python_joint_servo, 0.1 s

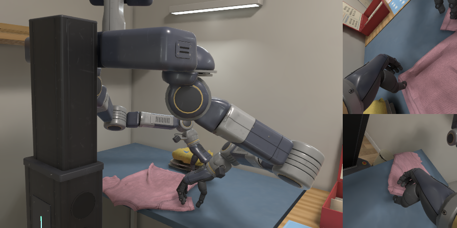R joints 55 60 -110 98 99 -59 -79, 328 -72 21, 1 11 -99, -39 91 10, 36, tips 15 21 124, 21 72 125, 4 72 125, -13 73 122, -27 75 109. L joints 21 61 -79 58 83 -62 -56, 555 38 25, 4 11 -99, -10 99 11, 36, tips 15 -21 124, 21 -72 125, 4 -72 125, -12 -73 122, -28 -75 110. Torso joints 580. Base. Camera -482 -603 484, 78 61 -16, 62 -78 4
right.servo_j([0.963, 1.042, -1.923, 1.706, 1.723, -1.022, -1.381])
right.gripper.move(0.036)
right.move_thumb(0.015, 0.021, 0.124)
right.move_index(0.021, 0.072, 0.125)
right.move_middle(0.004, 0.072, 0.125)
right.move_ring(-0.013, 0.073, 0.122)
right.move_little(-0.027, 0.075, 0.109)
left.servo_j([0.359, 1.059, -1.374, 1.010, 1.450, -1.080, -0.984])
left.gripper.move(0.036)
left.move_thumb(0.015, -0.021, 0.124)
left.move_index(0.021, -0.072, 0.125)
left.move_middle(0.004, -0.072, 0.125)
left.move_ring(-0.012, -0.073, 0.122)
left.move_little(-0.028, -0.075, 0.110)
torso.move(0.580)
base.move(0.000, 0.000, 0.000)

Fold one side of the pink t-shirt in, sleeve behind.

right.servo_j([0.967, 1.040, -1.926, 1.704, 1.723, -1.023, -1.386])
left.servo_j([0.360, 1.049, -1.372, 1.005, 1.452, -1.073, -1.006])
left.move_thumb(0.015, -0.022, 0.124)
